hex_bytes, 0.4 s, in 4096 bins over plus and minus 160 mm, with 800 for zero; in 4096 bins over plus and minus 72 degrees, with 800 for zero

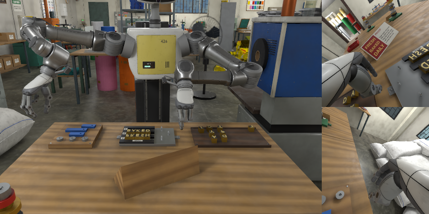R -475 345 891, 0 100 0, -69 0 -72, 29, tips 15 28 134, 25 73 135, 7 73 135, -11 44 72. L 84 405 913, -1 100 -3, -3 3 100, 14, tips 15 -29 134, 16 -72 135, 7 -47 76, -11 -44 71. Base. Camera 478, 0 34 94, 100 0 0

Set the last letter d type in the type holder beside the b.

7FD803802800800800B8A80080080080080080080080080080080080028470A83F7FE7F4820DDA800800800800800800804803812800800800800800800
